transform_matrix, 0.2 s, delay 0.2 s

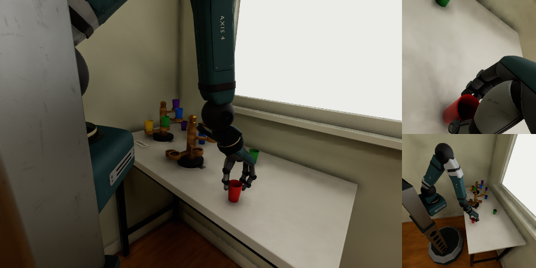R 236 -352 51, -5 11 -99, 41 -91 -12, 35, tips 15 21 124, 21 70 125, 4 71 125. Base. Camera -238 -230 367, 94 -3 -33, -1 -100 6
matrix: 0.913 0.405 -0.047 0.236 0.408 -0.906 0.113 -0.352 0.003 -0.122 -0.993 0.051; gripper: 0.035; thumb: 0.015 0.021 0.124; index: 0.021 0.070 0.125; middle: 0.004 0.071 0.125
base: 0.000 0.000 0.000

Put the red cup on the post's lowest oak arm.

matrix: 0.894 0.444 -0.053 0.249 0.447 -0.888 0.107 -0.341 0.000 -0.119 -0.993 0.133; gripper: 0.019; thumb: 0.015 0.028 0.123; index: 0.021 0.065 0.124; middle: 0.004 0.069 0.124
